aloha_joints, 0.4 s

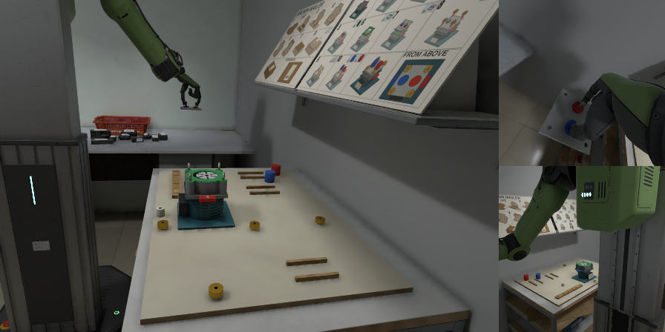R joints 10 37 92 -106 84, 423 -482 1020, -8 3 -100, -5 -100 -2, 31, tips 15 16 124, 15 78 125, 6 45 63, -10 43 56. Torso joints 904. Base. Camera -1124 -411 1193, 93 -23 -30, -22 -97 7
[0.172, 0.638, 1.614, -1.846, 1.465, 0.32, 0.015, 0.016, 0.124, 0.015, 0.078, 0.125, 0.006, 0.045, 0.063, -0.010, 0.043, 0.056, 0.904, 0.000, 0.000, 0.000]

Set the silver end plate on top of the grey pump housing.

[0.164, 0.642, 1.624, -1.850, 1.470, 0.16, 0.016, 0.037, 0.120, 0.017, 0.058, 0.121, 0.006, 0.045, 0.062, -0.010, 0.043, 0.056, 0.904, 0.000, 0.000, -0.093]
